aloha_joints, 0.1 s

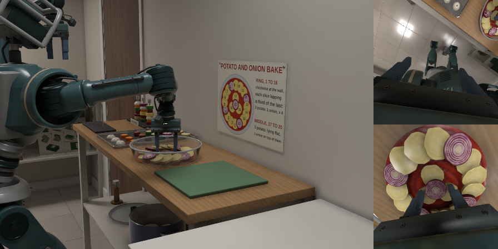R joints 103 40 -115 93 -80 74 7, 498 -210 32, -1 0 -100, -66 75 0, 57. L joints 157 39 -100 108 -31 105 -108, 252 142 389, 0 0 -100, 0 -100 0, 110. Torso joints 376. Base. Camera -504 -1318 420, 70 69 -19, 70 -71 0
[2.736, 0.685, -1.754, 1.880, -0.537, 1.832, -1.886, 1.00, 1.804, 0.700, -2.004, 1.616, -1.394, 1.289, 0.128, 0.52, 0.376, 0.000, 0.000, 0.000]

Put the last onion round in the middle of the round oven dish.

[2.736, 0.685, -1.753, 1.879, -0.537, 1.832, -1.886, 1.00, 1.855, 0.699, -2.015, 1.621, -1.355, 1.311, 0.121, 0.52, 0.376, 0.000, 0.000, 0.000]
